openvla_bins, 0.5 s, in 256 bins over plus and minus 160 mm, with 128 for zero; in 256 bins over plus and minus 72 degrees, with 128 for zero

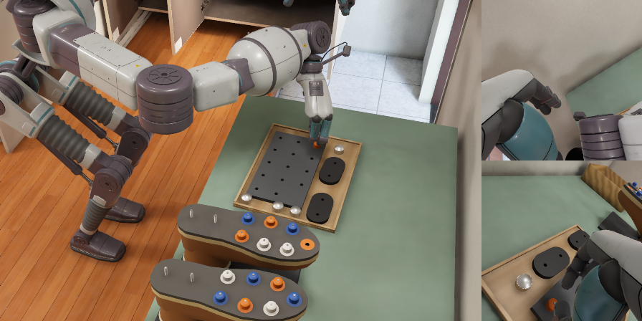R 198 -62 1517, 1 73 69, 4 69 -72, 9, tips 24 37 133, 26 79 135, 8 55 92. L 187 -384 1432, 0 73 69, -97 -18 19, 119, tips 22 14 152, 30 -130 154, 6 -130 154. Base. Camera 1052, 0 -73 -69

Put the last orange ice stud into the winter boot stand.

128 143 142 128 128 128 18 128 129 128 128 127 128 128 128 128 128 128 128 128 128 128 255 128 128 128 128 128 128 128 128 128 128 128 128
